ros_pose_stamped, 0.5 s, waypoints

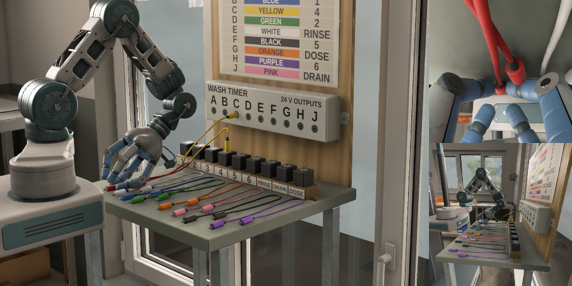R 307 102 27, -76 9 -64, -53 -65 54, 27, tips 0 -23 158, 23 0 158, 0 23 158, -23 0 157. Base. Camera -643 -1367 523, 64 73 -23, 75 -66 -2
pose: {position: {x: 0.3066, y: 0.1019, z: 0.0274}, orientation: {x: 0.815, y: -0.396, z: -0.400, w: 0.138}}
gripper: {position: 0.0268}
thumb: {thumb_x: 0.0000, thumb_y: -0.0227, thumb_z: 0.1577}
index: {index_x: 0.0228, index_y: 0.0000, index_z: 0.1577}
middle: {middle_x: 0.0000, middle_y: 0.0231, middle_z: 0.1576}
ring: {ring_x: -0.0231, ring_y: 0.0000, ring_z: 0.1574}
base: {forward: 0.0000, left: 0.0000, turn_left: 0.000}

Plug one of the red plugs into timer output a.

pose: {position: {x: 0.3073, y: 0.1021, z: 0.0213}, orientation: {x: 0.815, y: -0.396, z: -0.400, w: 0.138}}
gripper: {position: 0.0286}
thumb: {thumb_x: 0.0000, thumb_y: -0.0249, thumb_z: 0.1576}
index: {index_x: 0.0249, index_y: 0.0000, index_z: 0.1576}
middle: {middle_x: 0.0000, middle_y: 0.0237, middle_z: 0.1576}
ring: {ring_x: -0.0230, ring_y: 0.0000, ring_z: 0.1575}
base: {forward: 0.0001, left: 0.0000, turn_left: 0.000}
